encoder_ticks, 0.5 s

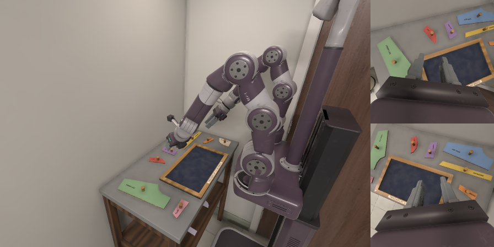R joints 7 -5 21 138 105 22 44, 395 -146 214, 54 31 -78, 49 -87 0, 40. L joints 7 6 14 132 103 21 48, 442 156 209, 55 -28 -79, -46 -89 0, 40. Torso joints 740. Base. Camera 24 760 691, 45 -78 -44, -86 -51 3
2127,1988,2284,3615,3239,2304,2552,40,2125,2114,2212,3548,3219,2285,2596,40,740,0,0,2048

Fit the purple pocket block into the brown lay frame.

2128,1984,2270,3619,3203,2301,2590,40,2123,2101,2215,3542,3182,2281,2637,40,723,0,0,2048
